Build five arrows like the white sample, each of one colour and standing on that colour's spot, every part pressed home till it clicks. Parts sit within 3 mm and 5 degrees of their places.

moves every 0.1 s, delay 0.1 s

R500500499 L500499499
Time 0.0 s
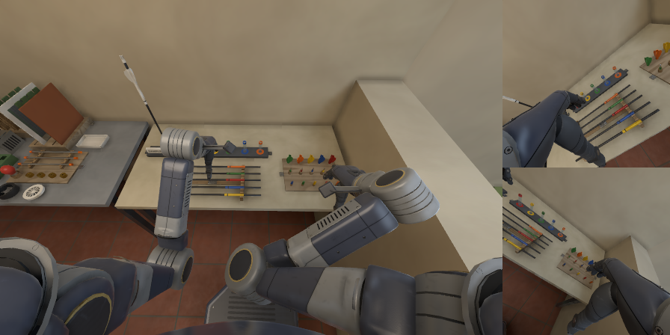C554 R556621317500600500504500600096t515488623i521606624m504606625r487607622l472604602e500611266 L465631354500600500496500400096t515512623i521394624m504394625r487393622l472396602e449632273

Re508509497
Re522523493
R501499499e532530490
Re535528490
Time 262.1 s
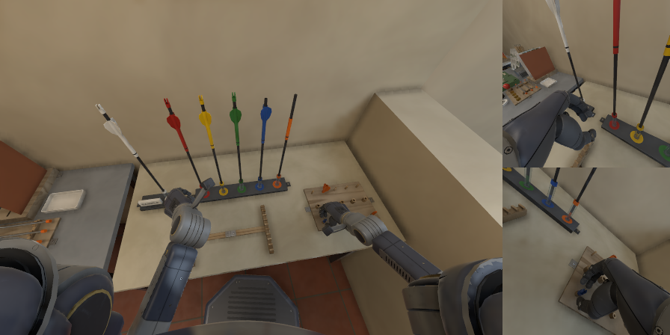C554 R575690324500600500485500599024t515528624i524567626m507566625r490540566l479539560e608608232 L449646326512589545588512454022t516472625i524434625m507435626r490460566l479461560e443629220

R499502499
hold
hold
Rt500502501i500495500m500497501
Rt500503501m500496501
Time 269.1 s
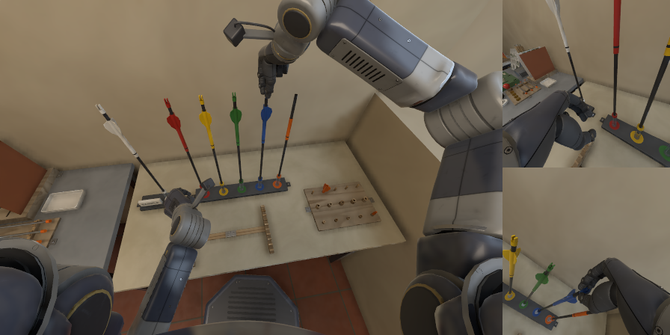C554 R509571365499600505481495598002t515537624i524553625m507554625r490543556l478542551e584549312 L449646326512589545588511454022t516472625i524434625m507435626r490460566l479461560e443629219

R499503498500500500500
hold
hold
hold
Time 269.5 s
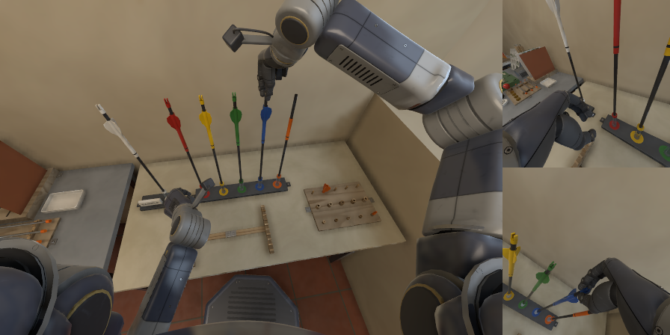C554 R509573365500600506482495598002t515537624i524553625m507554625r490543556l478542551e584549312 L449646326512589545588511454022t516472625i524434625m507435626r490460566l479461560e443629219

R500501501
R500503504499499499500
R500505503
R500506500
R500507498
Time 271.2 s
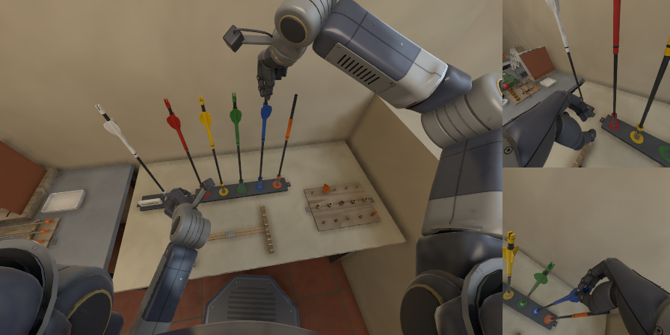C554 R509574366501600504481496598001t515538624i524553625m506554625r490543556l478542551e584549312 L449646326512589545588511454022t516472625i524434625m507435626r490460566l479461560e443629219

R500497498
hold
Rm500495498
hold
R500503499t501506499i499496499m500497499
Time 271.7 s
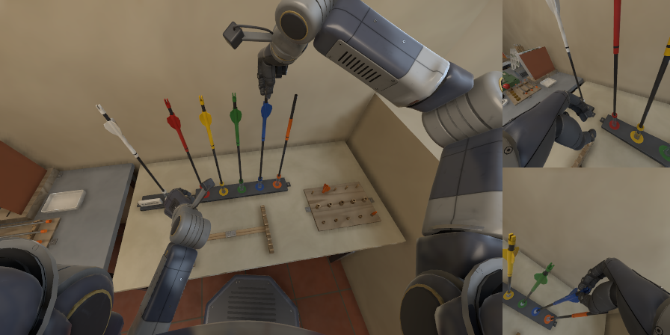C554 R509573366501600505481496598001t515537624i524553625m506554625r490543556l478542551e584549312 L449646326512589545588511454022t516472625i524434625m507435626r490460566l479461560e443629219

R500508499t501505499r500500501l500500501
R500508499t500504499i499497499m500498499r500499502
Rt500503499l501499502
R500502498r500499502l501499502
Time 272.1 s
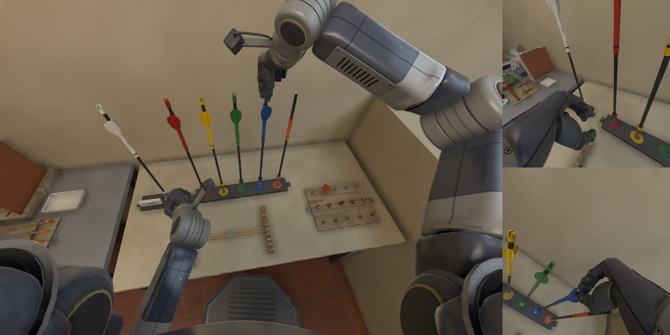C554 R509575367501600505481495598002t515537624i524554626m507554625r490543557l478542552e584550312 L449646326512589545588511454022t516472625i524434625m507435626r490460566l479461560e443629219

Rr500499502l501499502
hold
Rt500503499i500498499
R500501499500501500500t500501500i500499500m500499500r500500499
Rt500499500i500501500m500501500l500500499
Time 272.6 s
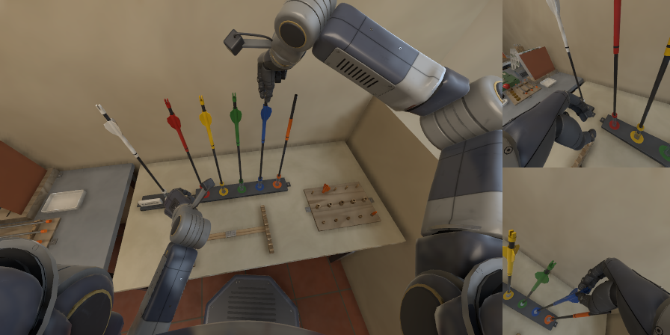C554 R509575367501600505481495598002t515536624i524553625m507554625r490541559l479540554e584550312 L449646326512589545588511454022t516472625i524434625m507435626r490460566l479461560e443629219

Rt500498500i500503500m500503500
Rt500496500i500504500m500504500
R500501499t500495500i500506500m500506500
R500501499t500489500i499514500m500514500r500500503l500499503
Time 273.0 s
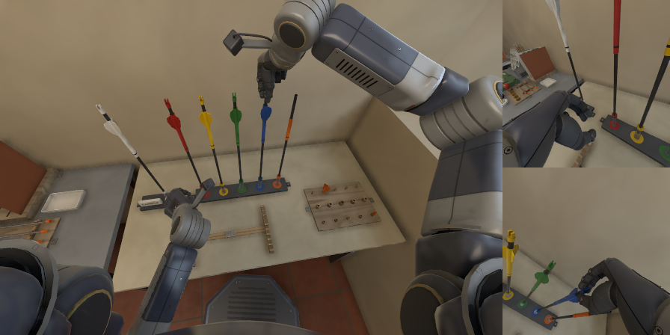C554 R509575367501600505482496598009t515533624i524557625m507557625r490541558l478540553e584550312 L449646326512589545588511454022t516472625i524434625m507435626r490460566l479461560e443629219

R500505499499498500500t500492500i500512500m500512500r500500504l500499504
R500510499497495500500m500508500r500499503l500499503
R501511499497495500500r500500502l500500502
R501509499497496501500r500500502l501500502
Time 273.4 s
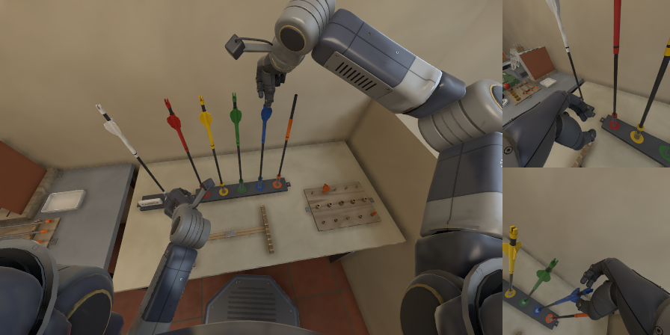C554 R509578367501600503478498598029t515525624i524569625m507569625r490541562l478539556e584552312 L449646326512589545588511454022t516472625i524434625m507435626r490460566l479461560e443629219

R500505499
R500501499500499500500r500500502
Rr500500502l500500502
hold
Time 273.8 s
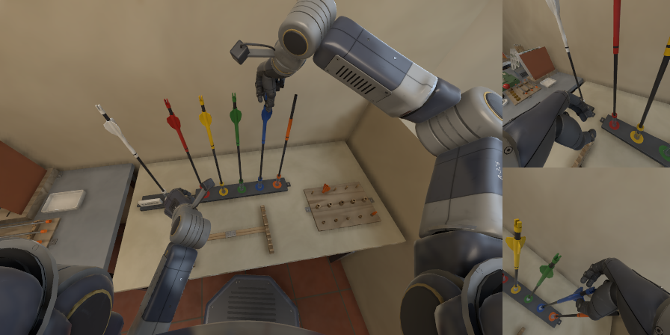C554 R509581366500600500474500597030t515524624i524569625m507569625r490541564l479539558e585554312 L449646326512589545588511454022t516472625i524434625m507435626r490460566l479461560e443629219

Rt500505500i500495500m500496500r500499502
R500502497t500512500i500488500m500489500
R501504496m500489500e504500498
R501504496t500503499i499498499m500499499r500500499l500500499
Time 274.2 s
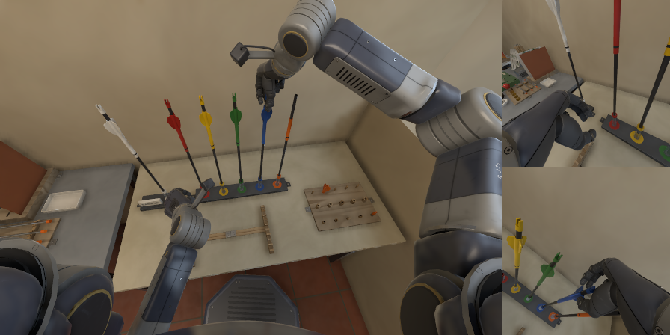C554 R509582366500600500474500597012t515533624i524560626m507561625r490540566l479539560e586554312 L449646326512589545588511454022t516472625i524434625m507435626r490460566l479461560e443629219

R501502497t500503499i499499499m500499499r500500498l500500498
R500500498500499500500t500500499i500498500m500499500r499500500l501500500
Rt500502500r500500499l500500499
Ri500497500r500500499
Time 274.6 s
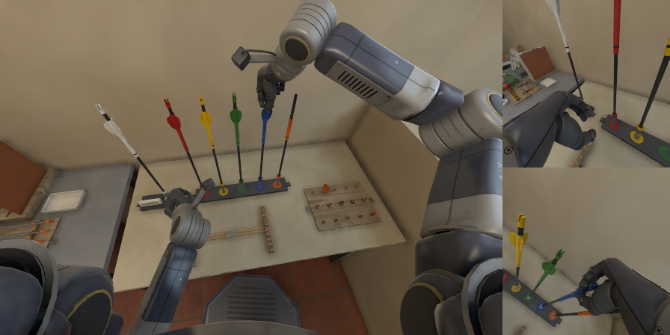C554 R509582365500600500474500596009t515535623i524559625m507560625r490540565l479539559e586555311 L449646326512589545588511454022t516472625i524434625m507435626r490460566l479461560e443629219

R500500499500501500500r500501498l500500498
R499500499500504500500r500501498
R499499500500507500500
R498499501500509500500t500502500m500499500
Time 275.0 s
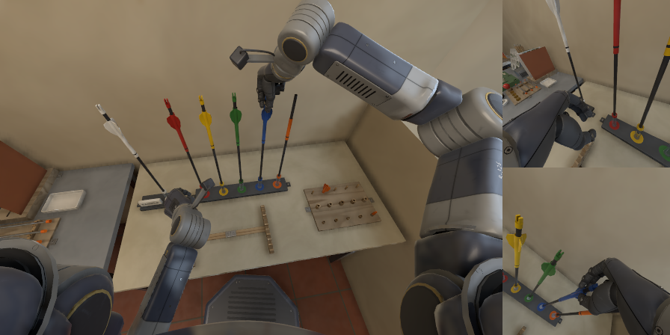C554 R509582366500600500477500597008t515535624i524557625m507559625r490541563l479539557e586554312 L449646326512589545588511454022t516472625i524434625m507435626r490460566l479461560e443629219

R498499501500509500500
R499499501500508500500l500501499
R499500500500506500500i500499500
Rm500498500
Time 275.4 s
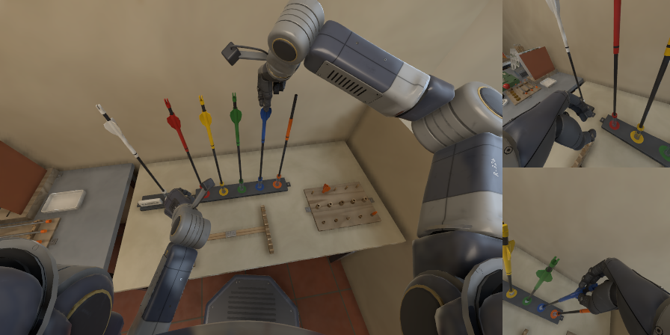C554 R509582367500600500491500600007t515536624i524557625m507559625r490541563l478540556e582553313 L449646326512589545588511454022t516472625i524434625m507435626r490460566l479461560e443629219

Ri500498500
Rt501502499
Rt501503499
Rt500502500
Rt500501500i500500499m500499500
R500499499500501500500t500499500i500501500m500501500
Rt500498500i500503500m500503500
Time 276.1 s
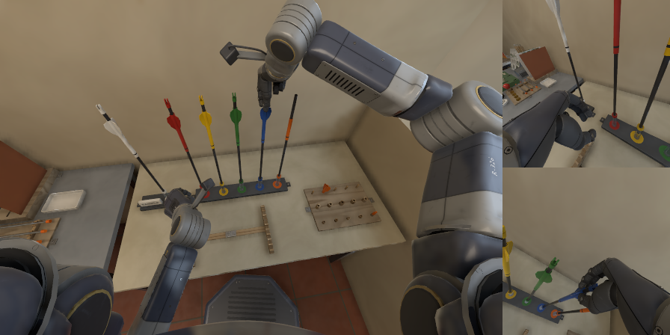C554 R509582367500600500491500600007t515535624i524556625m507558626r490541563l478540556e582553313 L449646326512589545588511454022t516472625i524434625m507435626r490460566l479461560e443629219

R500498499t500496500i500504500m500504500
R500489499500498500500t500495500i500506500m500505500
R500478499500497500500t500491500i500511500m500509500r500500502l500500501e499489499
R500467498501497500500l500499502e498482498
